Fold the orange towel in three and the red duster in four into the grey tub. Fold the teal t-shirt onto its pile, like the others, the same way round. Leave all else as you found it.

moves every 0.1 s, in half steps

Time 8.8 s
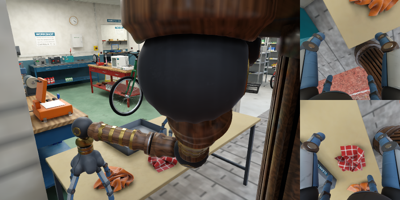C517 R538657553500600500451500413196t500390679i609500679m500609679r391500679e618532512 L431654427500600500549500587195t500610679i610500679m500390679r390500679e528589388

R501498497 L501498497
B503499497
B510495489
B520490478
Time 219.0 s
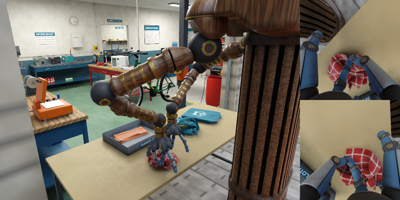C517 R531685563498600497457496410000t500491680i616500677m500503681r384500677e591555626 L510685518503600502427503432000t500511680i616500677m497494682r385500677e449557455

Ri507500497r493500497
Rt500518488i503500499m500478480r497500499
Rt500516489i491500504m500478482r509500504
Rt500511492i491500504m500481486r509500504 Lt500472479
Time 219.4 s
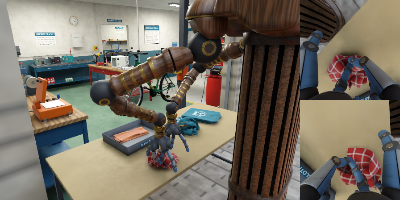C517 R530685563498600497457496410000t500494678i615500677m500507679r385500677e591555626 L510685518503600502427503432000t500505678i616500677m490496681r385500677e448557454

Rt500507494i491500504m500486490r509500504
Rt500500499i491500503m500496497r509500503
Rt500499499i501500499m500497497r499500499
Rt500495500i508500497m500502499r492500497
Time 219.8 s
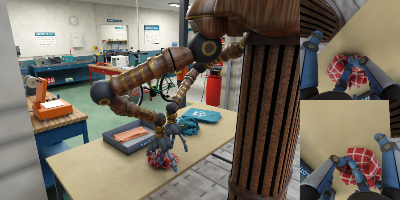C517 R530685562498600497457496410000t500491677i609500679m500508678r391500679e591555626 L510685518503600502427503432000t500505678i616500677m490496681r385500677e448557455

Rt500481503i521500490m500518502r482500492
R502496499t500469502i530500483m500531502r476500487
R502496499502500499500t500470501i523500486m500535501r478500487
R502496499t500480499i516500489m500524500r481500487
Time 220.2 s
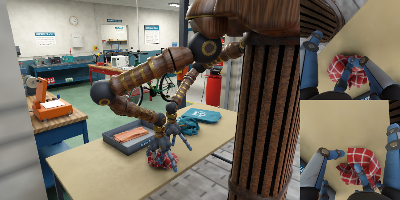C517 R530685562499600497457497410058t500460679i639500664m500537679r364500666e590555626 L510685518503600502427503432000t500505678i616500677m490496681r385500677e448557455

R502496499t500492499i509500492m500512499r487500489
R502496499r492500493
R502496499m500501500
R504496498502500499500t500501500i505500496m500499500
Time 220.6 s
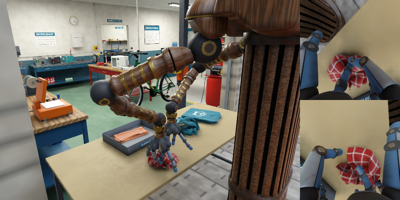C517 R530684562499600498457497410070t500455679i641500662m500545679r354500657e590554626 L510685518503600502427503432000t500505678i616500677m490496681r385500677e448557455

R504496498i505500496e490492498
R502496499
R502496499
R502496499t500501500m500499500
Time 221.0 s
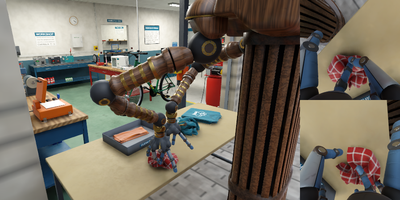C517 R530683562499600498457498410068t500456679i646500658m500544679r354500657e589553626 L510685518503600502427503432000t500505678i616500677m490496681r385500677e449557455

R502494499502500499500
hold
R503496496
R503496496
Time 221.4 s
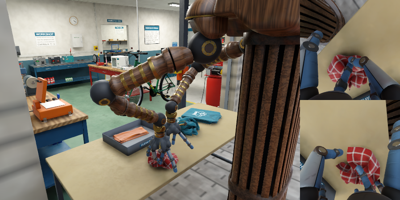C517 R530683562500600499457499410066t500457679i646500658m500543679r354500657e588553626 L510685518503600502427503432000t500505678i616500677m490496681r385500677e449557455

R502496499
R502496499502500499500
R502496499
R502496499
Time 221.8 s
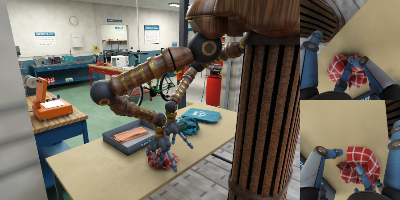C517 R530682562500600500457500410066t500457679i646500658m500543679r354500657e587553626 L510685518503600502427503432000t500505678i616500677m490496681r385500677e449557455

hold
R504498498
hold
hold
R502500499
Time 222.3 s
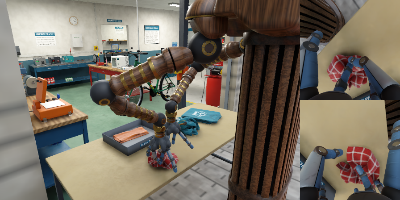C517 R530682562500600500457500410066t500457679i646500658m500543679r354500657e587552626 L510685518503600502427503432000t500505678i616500677m490496681r385500677e449557455

R502508495500504500500m500499500
R500520487501506502500t500507498i498500501m500488496r503500503
R497530481501508502500t500501500i500500499m500498500r500500501
R497538477500512500500t500505499i499500501m500492498r501500501
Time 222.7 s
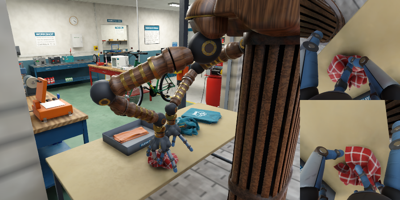C517 R530686559500600500454500411056t500461678i644500659m500536677r355500658e587557623 L510685518503600502427503432000t500505678i616500677m490496681r385500677e449557455

R496536478500512500500t500513495i496500504m500481493r504500503
R497532479501510502500t500501500i501500500m500498500r500500499
R499526485501506502500t500495502m500508503r495500496
R502518490500504500500r491500492
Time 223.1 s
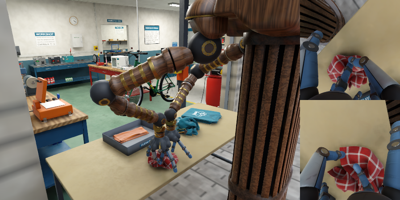C517 R528694555500600500447500415048t500464677i645500659m500532676r360500663e586564619 L510685518503600502427503432000t500505678i616500677m490496681r385500677e449557455

R501508493500502500500r495500496
Rr497500497e494498496
R503498501
hold
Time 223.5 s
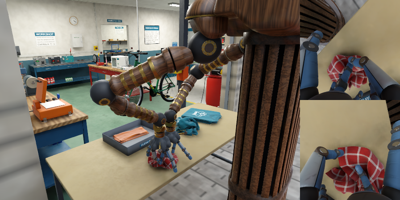C517 R528695554500600500446500416060t500460679i646500658m500539679r354500658e585565618 L510685518503600502427503432000t500505678i616500677m490496681r385500677e449557455

hold
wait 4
R503500501
R503502501
R503504501
